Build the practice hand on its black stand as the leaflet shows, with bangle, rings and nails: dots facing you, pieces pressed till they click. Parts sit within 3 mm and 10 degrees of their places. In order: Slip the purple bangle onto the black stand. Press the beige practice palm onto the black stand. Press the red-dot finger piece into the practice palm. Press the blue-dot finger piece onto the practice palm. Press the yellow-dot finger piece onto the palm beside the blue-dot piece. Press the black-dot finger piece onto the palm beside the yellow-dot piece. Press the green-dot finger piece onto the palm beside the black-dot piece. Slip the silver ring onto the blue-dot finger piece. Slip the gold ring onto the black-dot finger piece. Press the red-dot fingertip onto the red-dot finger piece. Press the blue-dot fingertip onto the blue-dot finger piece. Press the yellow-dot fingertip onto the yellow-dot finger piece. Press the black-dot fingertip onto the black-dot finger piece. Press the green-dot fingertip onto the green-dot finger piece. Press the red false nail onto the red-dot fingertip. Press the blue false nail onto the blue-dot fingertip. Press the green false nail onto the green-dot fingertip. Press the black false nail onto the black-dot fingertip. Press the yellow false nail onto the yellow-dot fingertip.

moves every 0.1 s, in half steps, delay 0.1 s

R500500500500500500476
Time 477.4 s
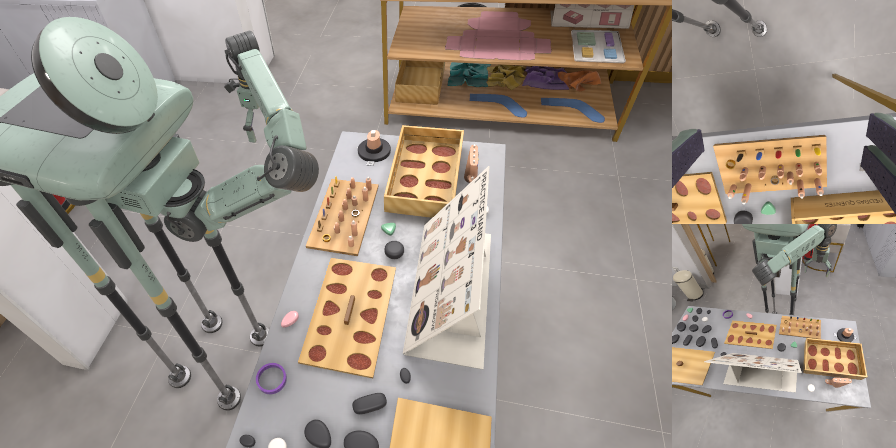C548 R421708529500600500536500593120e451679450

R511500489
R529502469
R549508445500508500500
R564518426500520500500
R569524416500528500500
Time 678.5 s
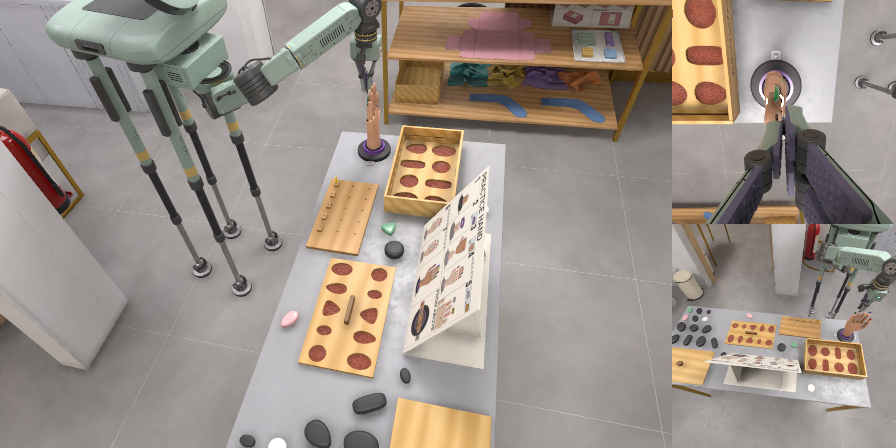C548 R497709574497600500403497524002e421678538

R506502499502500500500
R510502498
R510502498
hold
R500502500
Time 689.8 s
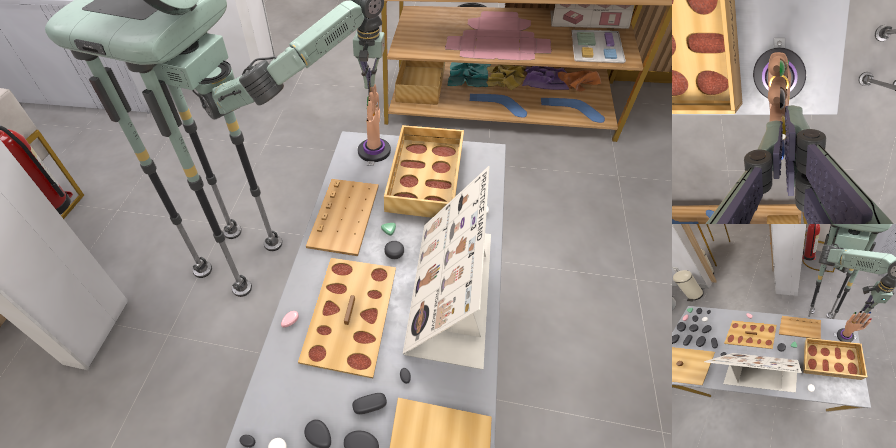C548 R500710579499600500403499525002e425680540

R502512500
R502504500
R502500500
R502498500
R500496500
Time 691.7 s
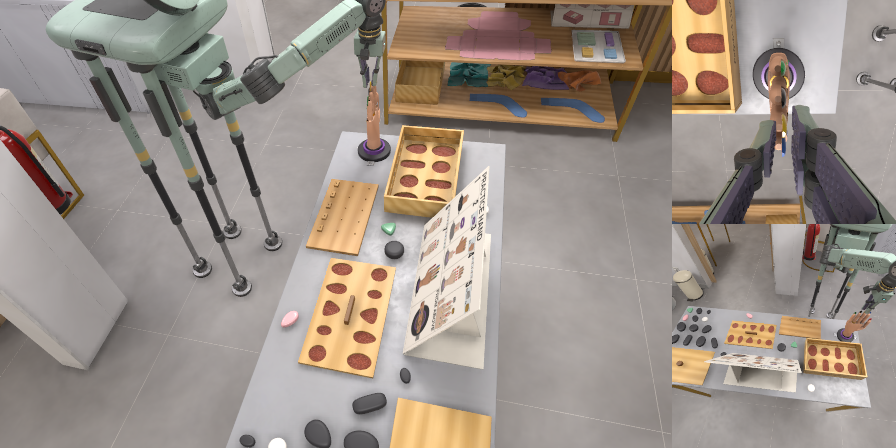C548 R500708579497600500403497525013e426679542

R475458466500500500540
R461476444500500500540
R450492428500500498540
R442502417500500498540
R437504414500500498540
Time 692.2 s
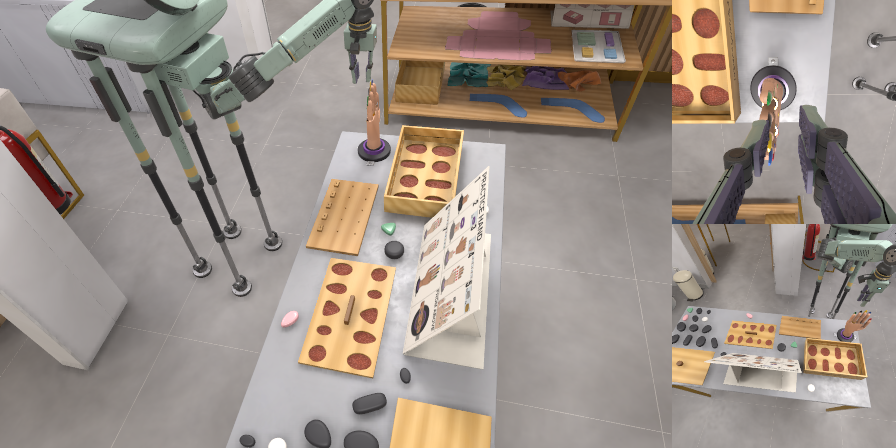C548 R492699568498600500403498525029e417676538

R434504408500500498540e425518447
R437506412500500500540
R445512421500500500540
R456518437500500500540
R470526457500500500540
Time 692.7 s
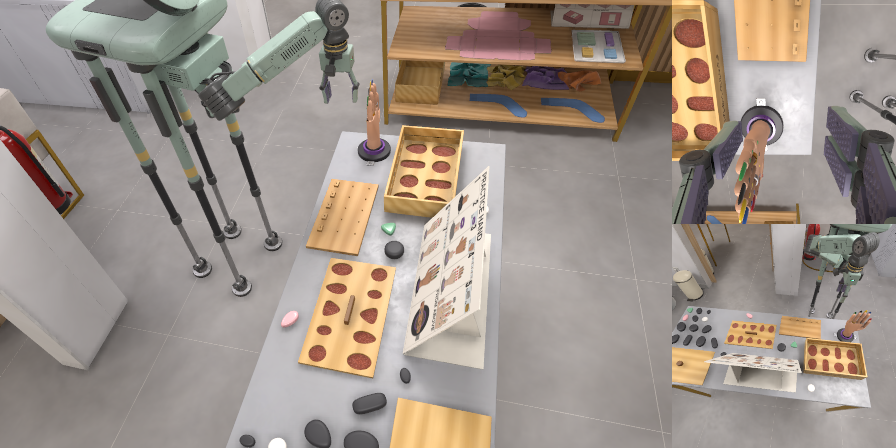C548 R477701546501600500403501525073e398680525

R483528475500500502538
R494518489
hold
hold
hold
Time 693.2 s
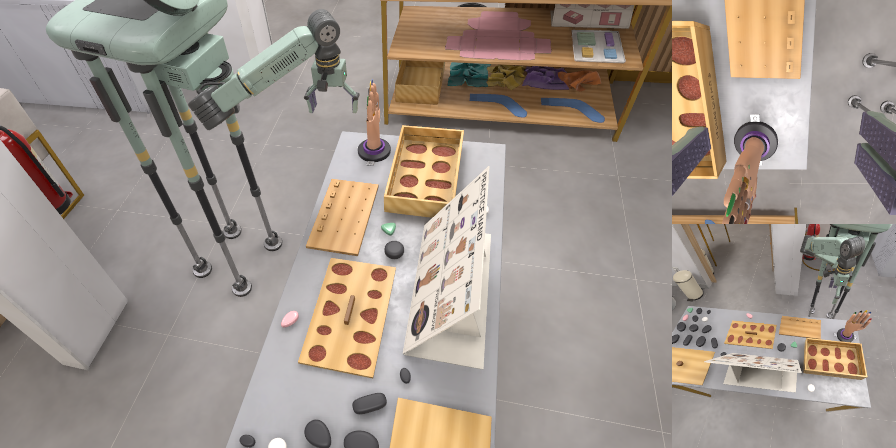C548 R472705540500600501403500525117e392683521

hold
hold
hold
hold
hold
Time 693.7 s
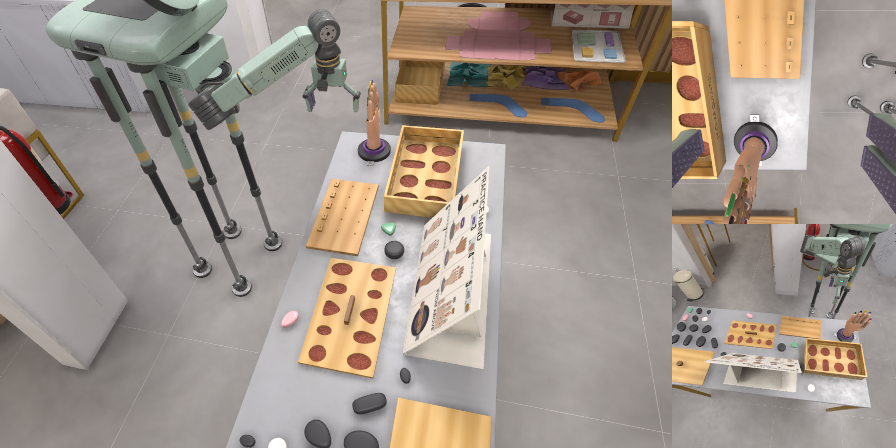C548 R472705540500600500403500525120e392683521

hold
hold
hold
hold
hold
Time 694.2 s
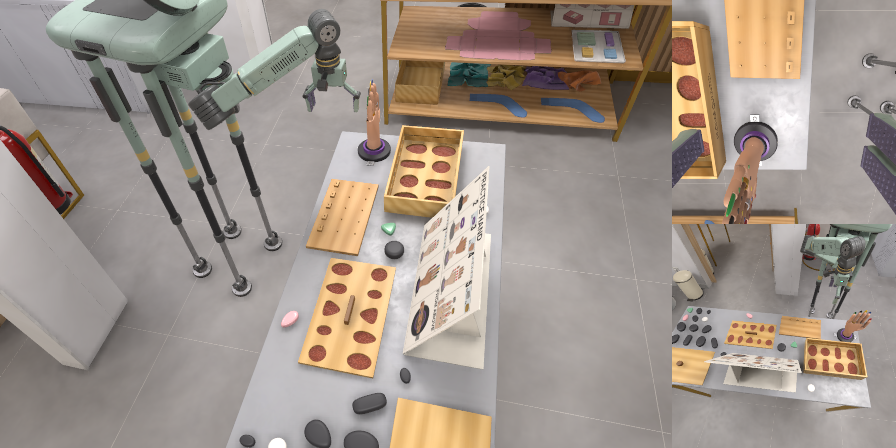C548 R472705540500600500403500525120e392683521

done
